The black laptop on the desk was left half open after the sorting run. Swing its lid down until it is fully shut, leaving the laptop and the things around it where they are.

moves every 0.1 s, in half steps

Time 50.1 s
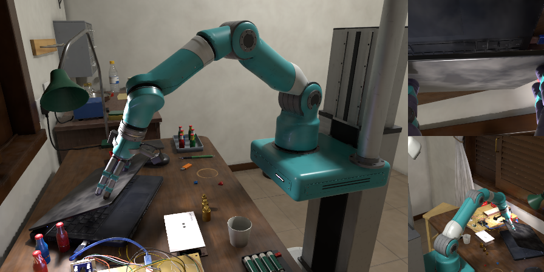C520 R448582408463593506485500401106t500437622i510563623m490562623e522502436

R526576496495500472500
R516566498497500477500
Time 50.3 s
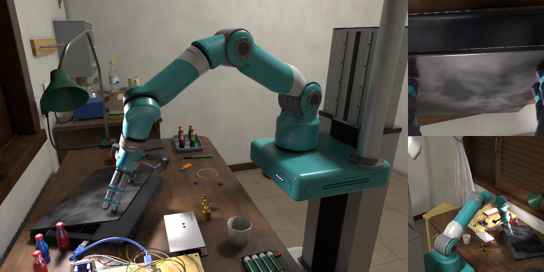C520 R451590408472596505484500401106t500437622i510563623m490562623e519506435

R509552500497500483500
R504536500497500488500
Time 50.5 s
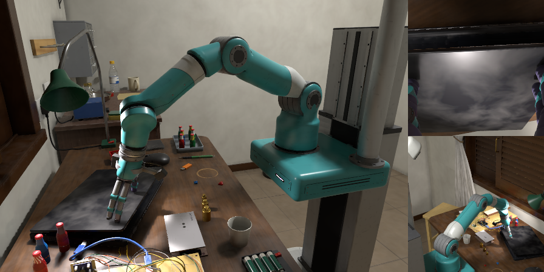C520 R452595408477597503484500401106t500437622i510563623m490562623e517510435

R502518501
R500506500
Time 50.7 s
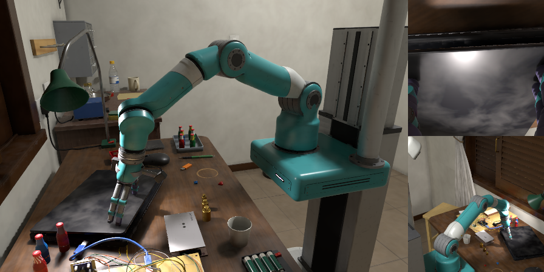C520 R452597408479598503484500401106t500437622i510563623m490562623e516512435

hold
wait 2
R500502500
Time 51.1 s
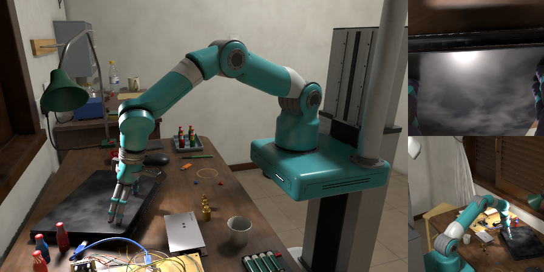C520 R452597408479598503484500401106t500437622i510563623m490562623e516512435

R500506500
R500506500
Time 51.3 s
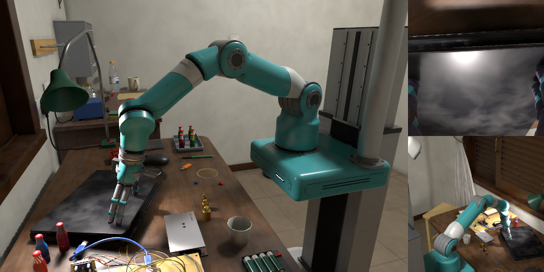C520 R452597408479598503484500401106t500437622i510563623m490562623e516512435

R500506500
hold
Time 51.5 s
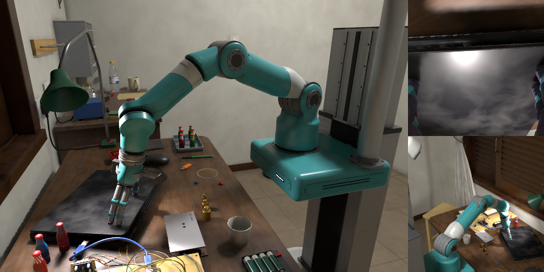C520 R452598408479598503485500401106t500437622i510563623m490562623e515513435

R500504500
R500504500
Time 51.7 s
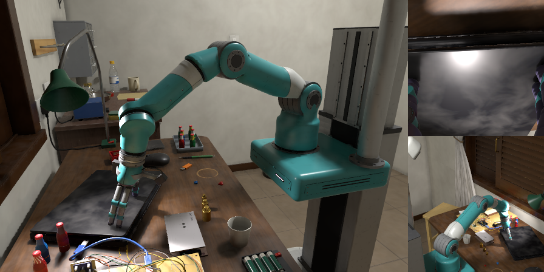C520 R452598408479598503485500401106t500437622i510563623m490562623e515513435

R500504500
R500504500
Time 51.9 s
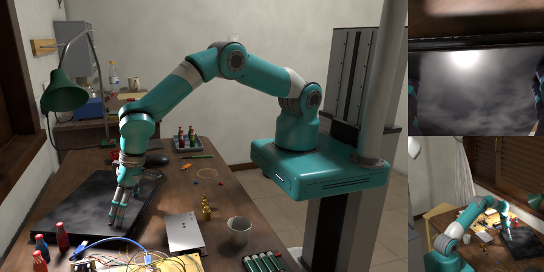C520 R452599408479598503485500401106t500437622i510563623m490562623e515513435

R500504500
R500504500
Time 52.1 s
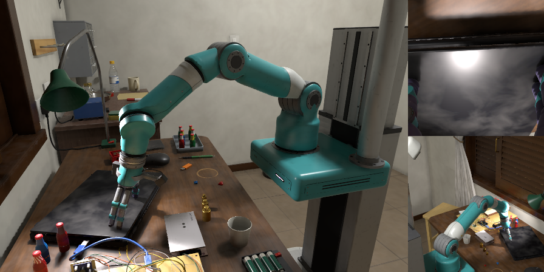C520 R452599408479598503484500401106t500437622i510563623m490562623e515513435

R500504500
R500504500
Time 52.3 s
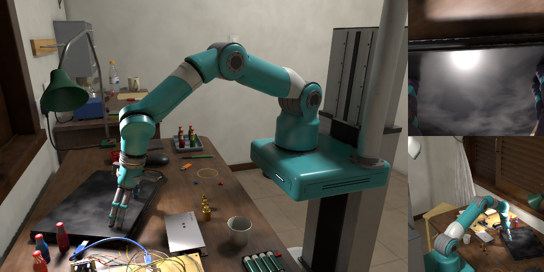C520 R452600408479598503484500401106t500437622i510563623m490562623e515513434

R500504500
R499506502
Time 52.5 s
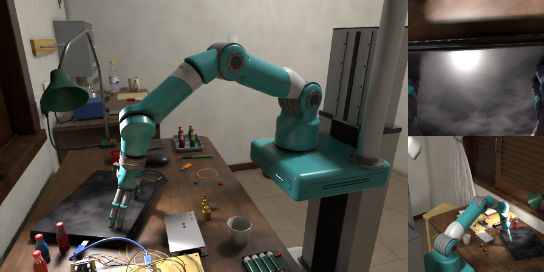C520 R452600408479598503484500401106t500437622i510563623m490562623e515514434

hold
R500506500
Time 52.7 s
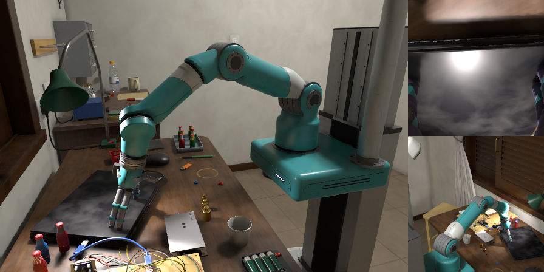C520 R452600408479598503485499401106t500437622i510564623m490562623e515514435

hold
R500500500500500500500i500498501
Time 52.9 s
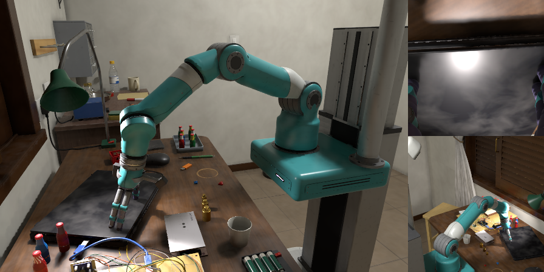C520 R452600408479598502485499401106t500436622i510564623m490562623e515514435

hold
hold
hold
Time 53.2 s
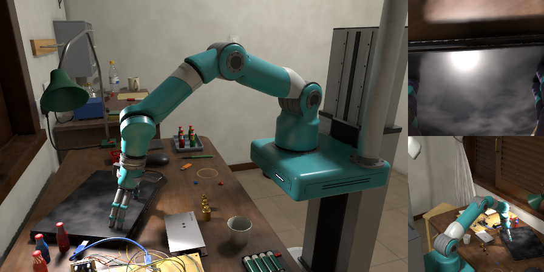C520 R452600408479598502485499401106t500436622i510563623m490562623e515514435

hold
hold
R503474499503500499500
